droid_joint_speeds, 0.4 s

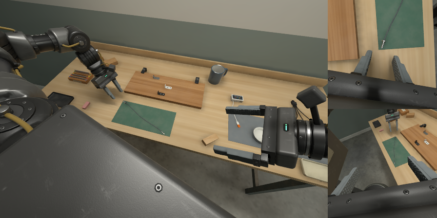R joints 122 34 -125 144 0 -3 -82, 320 -2 299, -9 87 -49, 100 10 -2, 110. L joints 78 84 -92 98 -69 22 -163, 380 508 58, 2 -44 -90, -100 -3 -1, 47. Torso joints 760. Camera 111 40 595, 48 31 -82, 55 -84 0

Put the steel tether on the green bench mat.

[0.00, 0.00, 0.00, 0.00, 0.00, 0.00, 0.00, 0.00, 0.16, 0.04, 0.13, -0.15, -0.36, 0.09, -0.18, 0.54, 0.000]
